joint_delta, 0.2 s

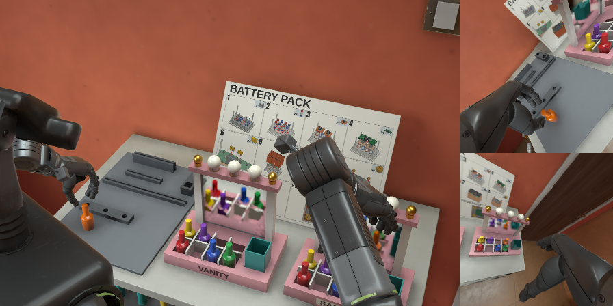R joints 105 63 -73 117 -108 98 -116, 458 -291 344, 0 0 -100, 96 -26 0, 96, tips 15 -12 123, 21 106 124, 4 106 125, -13 107 122, -28 104 102. L joints 111 101 -124 136 48 -54 50, 342 375 111, 0 0 -100, -100 -3 0, 27, tips 15 -26 125, 24 -67 126, 7 -68 125, -10 -40 66, -21 -39 60. Torso joints 266. Camera -201 -626 1039, 59 55 -59, 68 -73 -1

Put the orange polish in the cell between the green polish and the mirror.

L496497492497489508507501t500500500i500500500m500499501r500500500l500500500
